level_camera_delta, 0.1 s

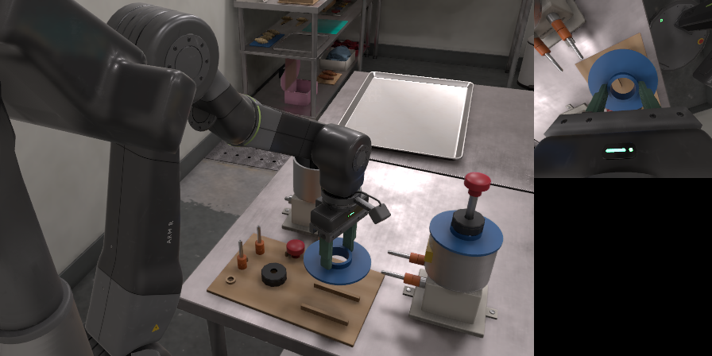R 110 643 710, 0 100 0, -71 0 -70, 55. Base. Camera 791, -2 55 84, 100 4 0

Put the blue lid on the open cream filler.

R500451519500500500494 B500500500
